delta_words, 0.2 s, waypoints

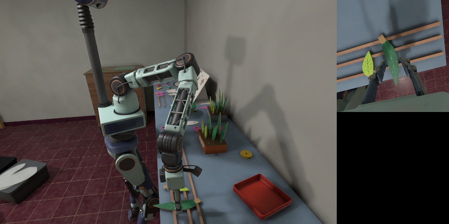R 10 602 445, 6 100 1, 7 0 -100, 52. Base. Camera 1460, -2 43 90, 100 4 0

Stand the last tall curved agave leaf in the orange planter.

R left 2 tipaway 1 tipright 14 B500500500
